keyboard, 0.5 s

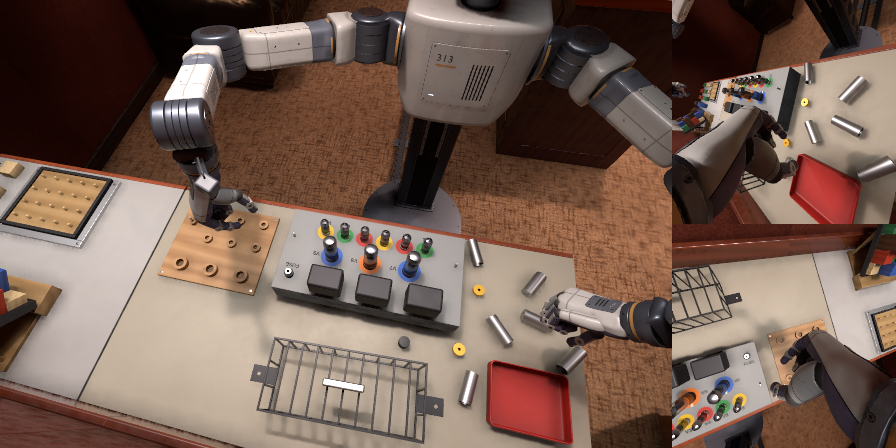R -206 582 335, 51 85 15, -74 52 -43, 20, tips 15 23 124, 16 71 126, 6 44 74, -10 40 66, -22 39 60. L 389 686 138, -12 96 -26, 61 -14 -78, 24, tips 15 -20 125, 15 -74 125, 7 -44 74, -10 -40 66, -22 -39 59. Base. Camera 854, -4 88 47, 100 4 0

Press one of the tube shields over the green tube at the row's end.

L> d66 f89 s39 k1 e2 x1
